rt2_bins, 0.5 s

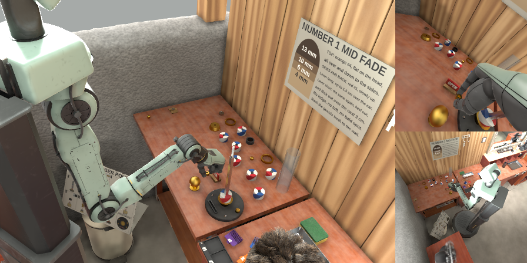R 516 -180 850, 3 5 -100, 90 -44 0, 4, tips 20 38 149, 22 70 150, 8 53 81, -13 50 73. Base. Camera -323 -575 1836, 68 37 -64, 51 -86 5

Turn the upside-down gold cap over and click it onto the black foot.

0 154 177 136 56 162 149 255 129 131 127 128 126 128 128 129 124 128 129 125 128 128 128
